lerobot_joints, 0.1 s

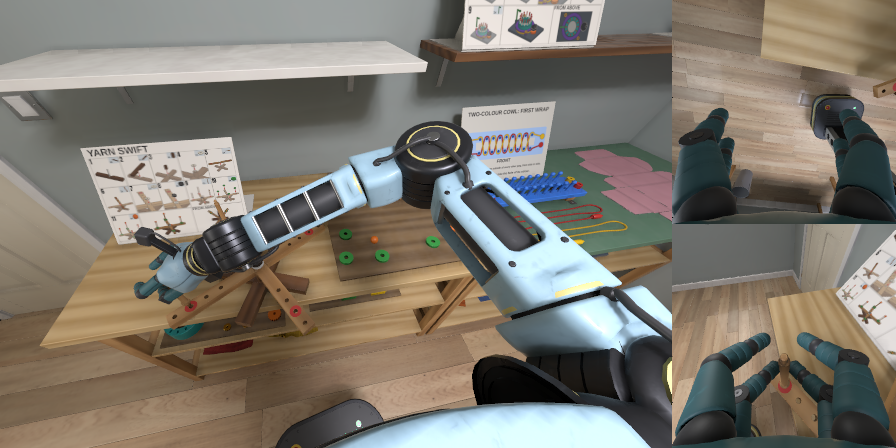R joints 100 7 -109 98 -130 23 -33, 449 222 204, 30 78 -54, 93 -37 -1, 27, tips 19 -21 131, 19 21 131, -19 12 133, -19 -11 133. L joints 111 80 -92 83 -89 109 -87, 430 517 282, 0 0 -100, 0 -100 0, 112, tips 19 66 131, 19 -66 131, -19 -66 131, -19 66 131. Torso joints 691. Base. Head -19 46. Camera 129 -24 591, 65 -23 -73, -33 -94 0
{"right_j1.pos": 99.8, "right_j2.pos": 6.7, "right_j3.pos": -108.6, "right_j4.pos": 98.0, "right_j5.pos": -129.8, "right_j6.pos": 22.6, "right_j7.pos": -33.4, "right_grip.pos": 24, "right_thumb_x.pos": 18.6, "right_thumb_y.pos": -21.5, "right_thumb_z.pos": 131.1, "right_index_x.pos": 18.6, "right_index_y.pos": 21.4, "right_index_z.pos": 131.1, "right_middle_x.pos": -18.6, "right_middle_y.pos": 11.6, "right_middle_z.pos": 132.6, "right_ring_x.pos": -18.6, "right_ring_y.pos": -11.1, "right_ring_z.pos": 132.6, "left_j1.pos": 111.4, "left_j2.pos": 80.3, "left_j3.pos": -92.3, "left_j4.pos": 83.1, "left_j5.pos": -88.7, "left_j6.pos": 109.0, "left_j7.pos": -87.1, "left_grip.pos": 100, "left_thumb_x.pos": 18.6, "left_thumb_y.pos": 66.1, "left_thumb_z.pos": 131.0, "left_index_x.pos": 18.6, "left_index_y.pos": -66.1, "left_index_z.pos": 131.0, "left_middle_x.pos": -18.6, "left_middle_y.pos": -66.1, "left_middle_z.pos": 131.0, "left_ring_x.pos": -18.6, "left_ring_y.pos": 66.1, "left_ring_z.pos": 131.0, "t1.pos": 690.8, "forward.pos": 0.0, "left.pos": 0.0, "turn_left.pos": 0.0, "pan.pos": -19.4, "tilt.pos": 46.5}

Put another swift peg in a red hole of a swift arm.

{"right_j1.pos": 97.8, "right_j2.pos": 6.9, "right_j3.pos": -108.6, "right_j4.pos": 97.7, "right_j5.pos": -132.0, "right_j6.pos": 22.8, "right_j7.pos": -33.1, "right_grip.pos": 24, "right_thumb_x.pos": 18.6, "right_thumb_y.pos": -21.7, "right_thumb_z.pos": 131.1, "right_index_x.pos": 18.6, "right_index_y.pos": 21.7, "right_index_z.pos": 131.1, "right_middle_x.pos": -18.6, "right_middle_y.pos": -2.8, "right_middle_z.pos": 126.7, "right_ring_x.pos": -18.6, "right_ring_y.pos": 1.5, "right_ring_z.pos": 127.3, "left_j1.pos": 111.4, "left_j2.pos": 80.3, "left_j3.pos": -92.4, "left_j4.pos": 83.0, "left_j5.pos": -88.7, "left_j6.pos": 109.0, "left_j7.pos": -87.1, "left_grip.pos": 100, "left_thumb_x.pos": 18.6, "left_thumb_y.pos": 66.1, "left_thumb_z.pos": 131.0, "left_index_x.pos": 18.6, "left_index_y.pos": -66.1, "left_index_z.pos": 131.0, "left_middle_x.pos": -18.6, "left_middle_y.pos": -66.1, "left_middle_z.pos": 131.0, "left_ring_x.pos": -18.6, "left_ring_y.pos": 66.1, "left_ring_z.pos": 131.0, "t1.pos": 690.8, "forward.pos": 0.0, "left.pos": -0.1, "turn_left.pos": 0.0, "pan.pos": -19.4, "tilt.pos": 46.5}
